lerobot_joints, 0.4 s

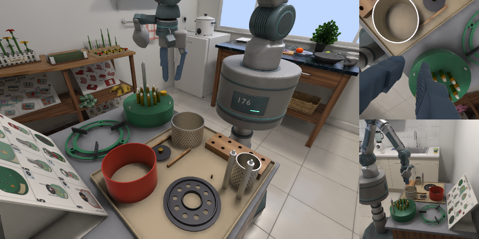R joints 37 21 120 -1 38 125, 389 -273 223, -1 -1 -100, 33 -95 0, 24. Torso joints 272. Base. Camera 917 19 454, -75 -35 -56, -43 90 2
{"j1.pos": 36.9, "j2.pos": 21.5, "j3.pos": 120.3, "j4.pos": -0.9, "j5.pos": 38.2, "j6.pos": 124.8, "grip.pos": 26, "t1.pos": 272.3, "forward.pos": 0.0, "left.pos": 0.0, "turn_left.pos": 0.0}

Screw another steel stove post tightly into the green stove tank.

{"j1.pos": 25.5, "j2.pos": 23.0, "j3.pos": 120.0, "j4.pos": -0.1, "j5.pos": 36.9, "j6.pos": 108.7, "grip.pos": 26, "t1.pos": 272.2, "forward.pos": 0.0, "left.pos": -0.1, "turn_left.pos": 0.0}
